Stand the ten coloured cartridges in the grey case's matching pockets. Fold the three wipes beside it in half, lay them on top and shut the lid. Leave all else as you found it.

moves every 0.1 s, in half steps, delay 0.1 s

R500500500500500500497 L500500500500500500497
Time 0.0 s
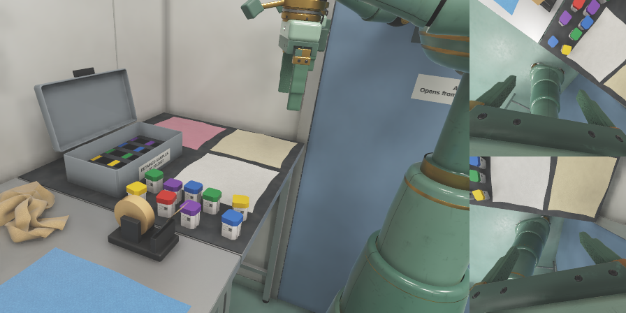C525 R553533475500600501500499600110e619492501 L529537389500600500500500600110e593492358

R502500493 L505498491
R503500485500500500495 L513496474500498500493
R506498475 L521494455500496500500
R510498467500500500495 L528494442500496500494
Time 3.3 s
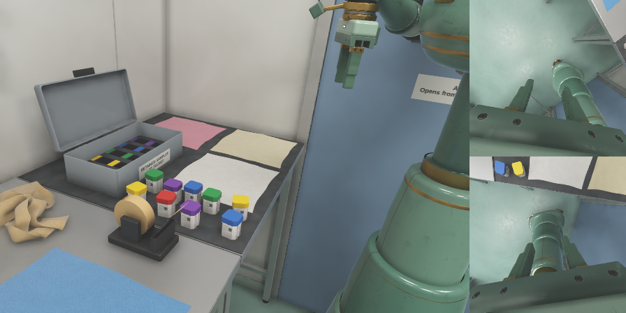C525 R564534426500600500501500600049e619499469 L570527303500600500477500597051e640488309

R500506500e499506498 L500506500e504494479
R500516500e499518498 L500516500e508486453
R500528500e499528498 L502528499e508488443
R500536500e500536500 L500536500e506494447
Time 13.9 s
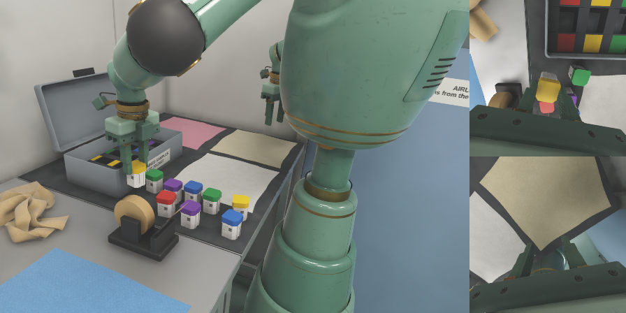C525 R542584500500600500572500570049e611550492 L452588414499600501555500584035e481509352

L453468553499490498500e474530548
L443486566500488500500e478552566
L441496570501490502500e478552576
L439498568500490503500
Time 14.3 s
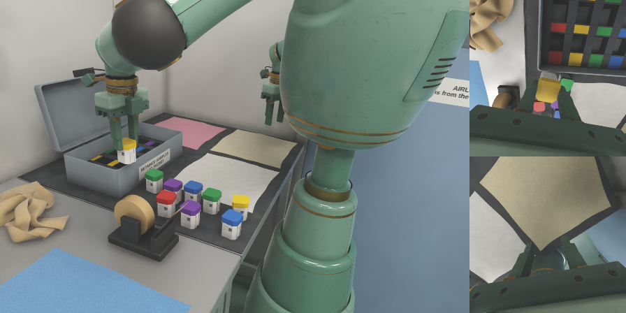C525 R542584500500600500572500570049e611550492 L443580423501600500550500587035e475512360

L441498567500490503500
L441498570501490502500
L439500568501490502500
L443508566500488503500
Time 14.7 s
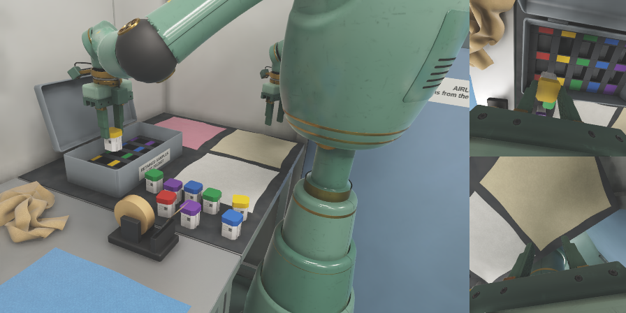C525 R542584500500600500572500570049e611550492 L430580438501600500543500590035e470519379

L448518559500490503500
L465538540500494503500
L484554518
L495552504
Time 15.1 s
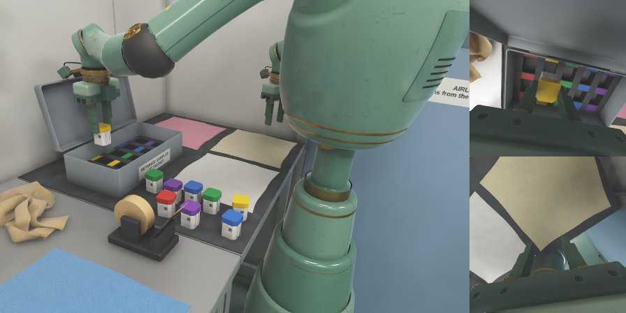C525 R542584500500600500572500570049e611550492 L419584451501600499537500593035e467522397

L499540498
L500522497
hold
L502500499
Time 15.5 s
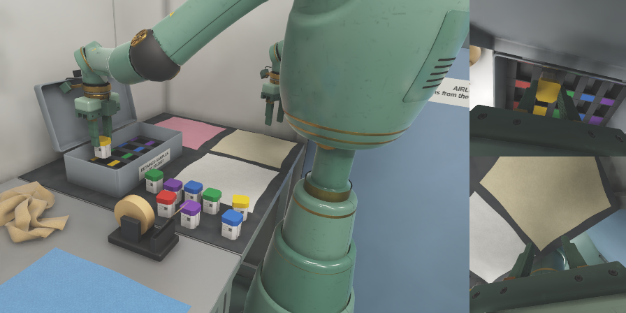C525 R542584500500600500572500570049e611550492 L419593451500600500537500593035e468524401

hold
hold
L500502500
L501506502
